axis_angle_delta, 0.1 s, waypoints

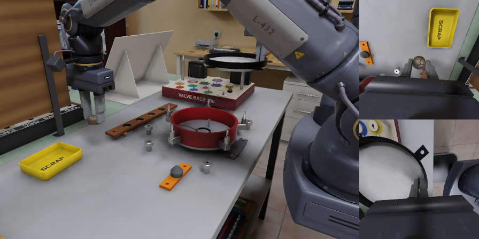R 332 -223 216, -1 -1 -100, -100 0 1, 3. L 613 247 122, 2 0 -100, 100 0 2, 34. Base. Camera 142 644 369, 45 -79 -40, -87 -50 1

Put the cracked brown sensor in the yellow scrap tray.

right position: 0.0 0.0 0.1; rotation: 0.98 0.21 -0.02 0.4; gripper: 0.0
left position: 2.0 2.4 -0.1; rotation: 0.18 0.85 0.49 1.4; gripper: 2.4
base: 0.0 0.0 0.0
